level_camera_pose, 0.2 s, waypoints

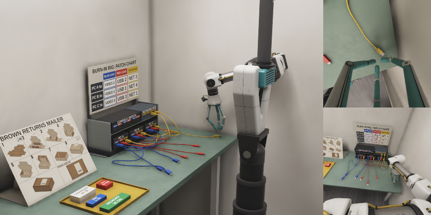R 324 715 2315, 17 99 0, 96 -17 22, 16, tips 0 -10 200, 17 10 200, -12 6 200. Base. Camera 781, 0 25 97, 100 0 0
R581679829517599500596483522016t500500500i500500500m500500500 B500500500

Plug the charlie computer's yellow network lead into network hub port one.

R582679829518598500597483518016
